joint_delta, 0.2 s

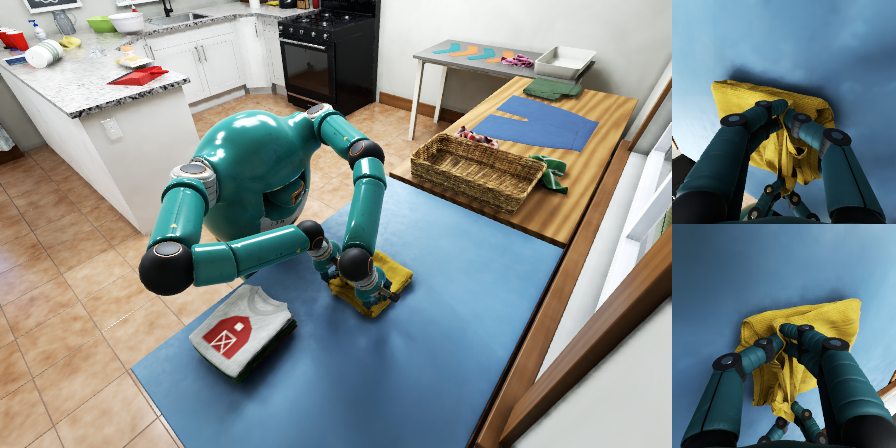R joints 114 65 -92 126 92 -49 -6, 403 -38 833, 0 42 -91, 0 91 42, 0, tips 0 -8 144, 12 4 146, -12 5 147. L joints 130 8 -109 49 -70 93 -28, 545 -33 837, 1 43 -90, 0 -90 -43, 0, tips 0 6 145, 12 -3 147, -12 -6 147. Torso joints 387. Base. Camera 838 -491 1574, -52 54 -66, 73 68 -3

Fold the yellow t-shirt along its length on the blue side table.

R494495497498491504504500t500522487i500482490m500479489 L494496498493497497498501t500475485i500520489m500521489 B500500500
